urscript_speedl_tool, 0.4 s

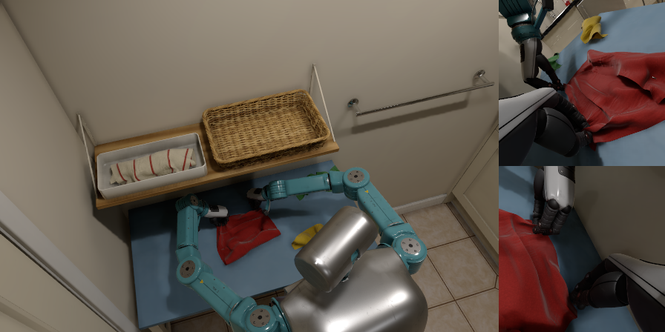R -17 1360 835, 3 100 -2, -78 4 62, 0, tips 14 49 124, 22 52 126, 5 48 125. L -167 1372 764, 0 100 0, -93 0 -37, 0, tips 15 -42 122, 20 -56 124, 4 -51 122. Base. Camera 1386, -3 79 61, 100 3 0

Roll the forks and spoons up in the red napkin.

speedl(in_tool([-0.001, -0.001, -0.022, -0.03, 0.00, 0.00]), a=5) # right
rq_move(255) # right
set_thumb([-0.013, -0.071, 0.040]) # right
set_index([0.008, 0.042, 0.028]) # right
set_middle([-0.004, 0.026, 0.013]) # right
speedl(in_tool([0.000, 0.000, 0.000, 0.00, 0.00, 0.00]), a=5) # left
rq_move(255) # left
set_thumb([0.000, 0.000, 0.000]) # left
set_index([0.000, 0.000, 0.000]) # left
set_middle([0.000, 0.000, 0.000]) # left
set_base([0.000, 0.000, 0.000])
